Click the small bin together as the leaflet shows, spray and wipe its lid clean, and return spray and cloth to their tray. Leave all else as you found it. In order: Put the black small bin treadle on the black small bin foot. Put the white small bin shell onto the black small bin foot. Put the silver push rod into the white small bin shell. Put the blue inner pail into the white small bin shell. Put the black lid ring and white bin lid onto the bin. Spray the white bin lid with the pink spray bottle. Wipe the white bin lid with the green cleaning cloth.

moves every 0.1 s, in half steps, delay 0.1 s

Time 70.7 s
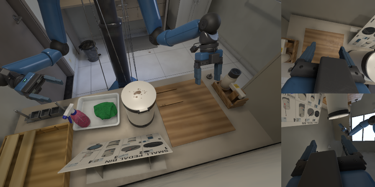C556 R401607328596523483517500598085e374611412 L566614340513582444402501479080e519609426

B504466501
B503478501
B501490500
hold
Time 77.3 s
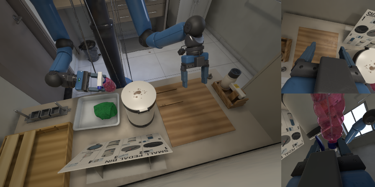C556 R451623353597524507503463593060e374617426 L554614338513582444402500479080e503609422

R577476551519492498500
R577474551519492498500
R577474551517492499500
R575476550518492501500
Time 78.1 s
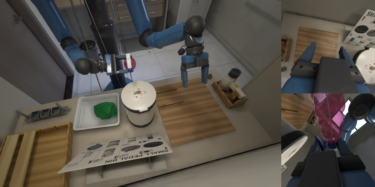C556 R485613375595519524492439579060e382616425 L554614338513582444402500479080e503609422

R517492510
hold
hold
R498500501
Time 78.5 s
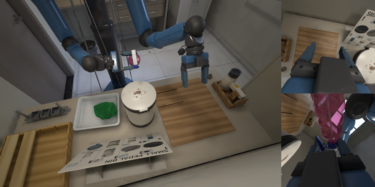C556 R490612379595517526491436577060e384616424 L554614338513582444402500479080e503609422

hold
R500500500503500501500
R500498500
R500498500
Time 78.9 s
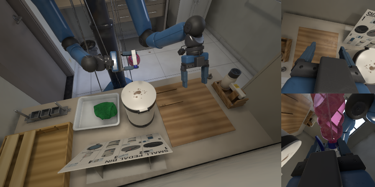C556 R489612379595518526491436576060e384616424 L554614338513582444402500479080e503609422

hold
R500498500500500500490
R500498500500500500490
R498498501502500499490
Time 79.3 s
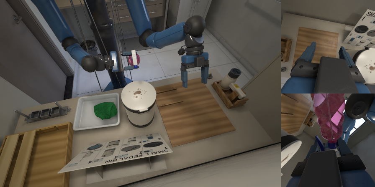C556 R490612378595518526491436576060e384616424 L554614338513582444402500479080e503609422

hold
hold
R500500500500500500490
R500500500500500500490
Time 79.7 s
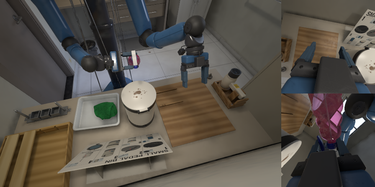C556 R489612378595517526491436576054e384616424 L554614338513582444402500479080e503609422

R501498502502500499490
R501498502502500499490
R498500501500500500490
hold
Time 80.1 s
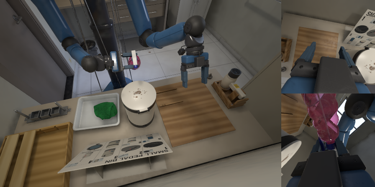C556 R490612378595517526491436576048e384616424 L554614338513582444402500479080e503609422

R500498500
hold
hold
R480506489496502502508
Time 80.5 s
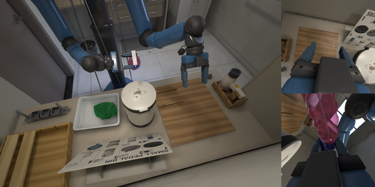C556 R490612378595517526491436576048e384616424 L554614338513582444402500479080e503609422

R458514475492504501500
R439520461487506501500
R426526452485508500500
R421528450483508501508
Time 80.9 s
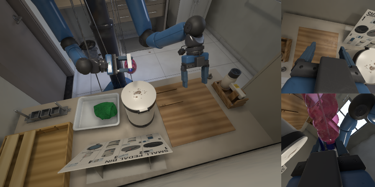C556 R481615373595520522494441580049e381616425 L554614338512582444402500479080e503609422

R421528450483508501508
R423530449484508503508
R423530449484508503500
R421528450483508501508
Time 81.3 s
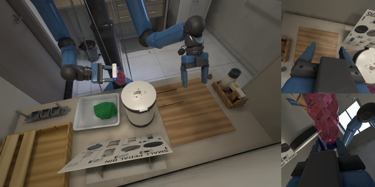C556 R464621362596523513499452588050e376617427 L554614338512582444402500479080e503609422

R420528448483510501500
R420528448484510503508
R421528450484508503500
R423528449483508501508
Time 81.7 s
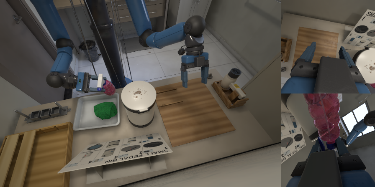C556 R446628350597526503506464593051e373617426 L554614338512582444402500479080e503609422

R422528447483508501500
R422526447482510504508
R420526448484510503500
R420526448483508501508
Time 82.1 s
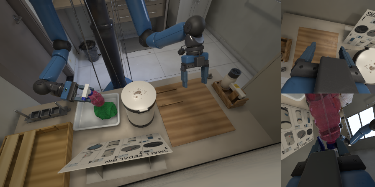C556 R428634338596527493513478597052e370616422 L554614338512582444402500479080e503609422

R423528449483508501500
R427534453484508503508
R436540458486508504500
R457550473492506501500
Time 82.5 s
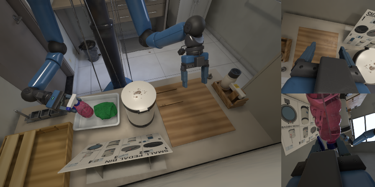C556 R411641327595526484519491598053e366614415 L554614338513582444402500479080e503609422

R479558487496502502500
R494550496
R499534498
R500518500
